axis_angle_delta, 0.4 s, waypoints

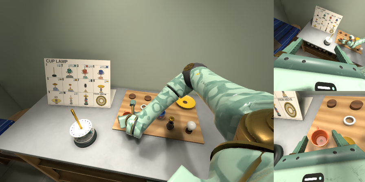R 504 -284 54, 73 -28 -62, -35 -94 0, 82. L 386 278 469, 70 -48 -53, -56 -83 1, 110. Base. Head -39 40. Camera 135 -53 597, 59 -48 -64, -63 -78 0

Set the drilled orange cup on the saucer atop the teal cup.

right position: 0.0 0.0 0.0; rotation: -0.11 0.99 0.10 0.5; gripper: 3.9
left position: 0.0 0.0 0.0
base: 0.0 0.0 0.0
